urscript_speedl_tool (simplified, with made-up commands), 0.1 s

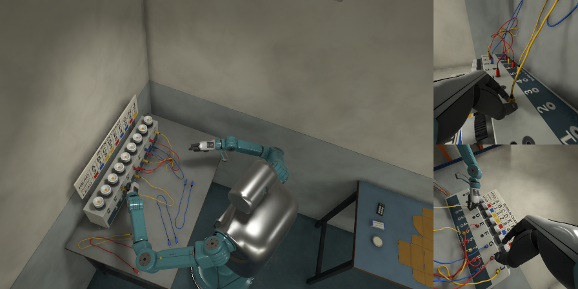R 65 1479 922, -69 70 18, -72 -63 -27, 13, tips 15 27 124, 16 66 126, 6 44 74. L -292 1577 696, -70 67 27, -35 1 -94, 2, tips 22 -35 123, 16 -59 126, 6 -45 63. Base. Camera 1726, 11 83 54, 99 -14 0

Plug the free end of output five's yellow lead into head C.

right: speedl(in_tool([0.000, 0.000, 0.000, 0.00, 0.00, 0.00]), a=5)
right: rq_move(221)
right: set_thumb([0.000, 0.000, 0.000])
right: set_index([0.000, 0.000, 0.000])
right: set_middle([0.000, 0.000, 0.000])
left: speedl(in_tool([0.002, 0.002, -0.004, 0.00, 0.00, 0.00]), a=5)
left: rq_move(242)
left: set_thumb([0.001, 0.014, 0.000])
left: set_index([0.001, -0.015, -0.001])
left: set_middle([0.000, 0.000, 0.000])
set_base([0.000, 0.000, 0.00])
